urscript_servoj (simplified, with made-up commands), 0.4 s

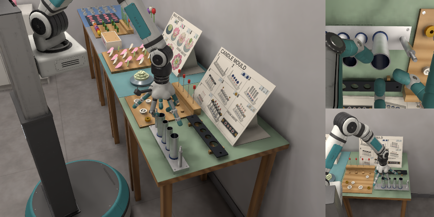R joints 56 38 110 -1 32 -79, 338 -409 124, -1 0 -100, 91 41 -1, 39, tips 0 -28 132, 110 -36 132, 16 23 133, -16 22 132, -109 -35 133. Torso joints 785. Camera -177 -1219 799, 45 69 -56, 84 -54 0
servoj([0.9694, 0.6578, 1.9223, -0.0191, 0.5656, -1.3755])
rq_move(191)
set_thumb([0.000, -0.028, 0.132])
set_index([0.110, -0.036, 0.132])
set_middle([0.016, 0.023, 0.133])
set_ring([-0.016, 0.022, 0.132])
set_little([-0.109, -0.035, 0.133])
set_torso([0.785])

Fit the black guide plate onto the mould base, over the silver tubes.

servoj([0.9706, 0.6377, 1.9260, -0.0184, 0.5850, -1.3775])
set_thumb([0.000, -0.029, 0.134])
set_index([0.114, -0.037, 0.128])
set_middle([0.017, 0.024, 0.134])
set_ring([-0.017, 0.024, 0.134])
set_little([-0.113, -0.036, 0.129])
